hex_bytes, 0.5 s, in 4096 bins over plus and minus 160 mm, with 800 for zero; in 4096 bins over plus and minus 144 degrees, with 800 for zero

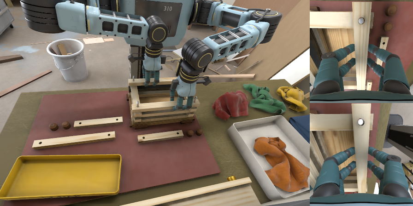R 28 429 492, 0 100 0, -20 0 98, 20, tips 18 -18 131, 19 19 131, -19 19 131, -19 -18 131. L 144 430 372, 0 100 0, 20 0 -98, 21, tips 19 18 130, 19 -18 130, -19 -18 131, -19 19 130. Base. Camera 551, 9 76 65, 99 -12 0

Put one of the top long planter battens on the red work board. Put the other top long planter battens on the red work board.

808803509800800800F398008008008008008008008008008008008007FE7FB56C800800800F27800800800800800800800800800800800800800800800
